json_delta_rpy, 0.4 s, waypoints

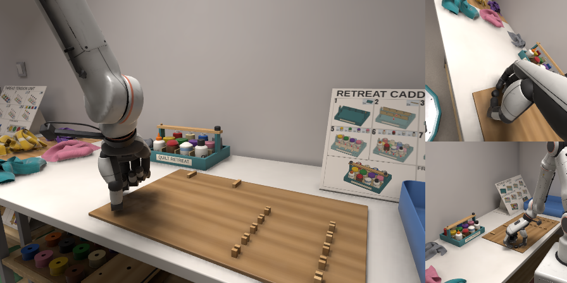R 435 -135 7, -1 0 -100, 79 61 -1, 15, tips 24 41 155, 25 93 157, 9 62 105, -14 57 94, -31 56 85. Base. Camera -17 -573 298, 89 38 -23, 39 -92 -1

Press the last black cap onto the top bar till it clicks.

{"arm": {"position": {"x": -0.3, "y": 0.0, "z": 0.2}, "rotation": {"roll": -0.2, "pitch": -0.2, "yaw": 0.0}, "grip": 0.05, "thumb": {"thumb_x": -0.1, "thumb_y": 4.1, "thumb_z": 0.0}, "index": {"index_x": 1.1, "index_y": -7.9, "index_z": 0.0}, "middle": {"middle_x": 0.0, "middle_y": 0.0, "middle_z": 0.2}, "ring": {"ring_x": -0.1, "ring_y": 0.0, "ring_z": 0.0}, "little": {"little_x": 0.6, "little_y": 0.1, "little_z": -0.2}}, "base": {"forward": -0.9, "left": -0.8, "turn_left": 0.0}}
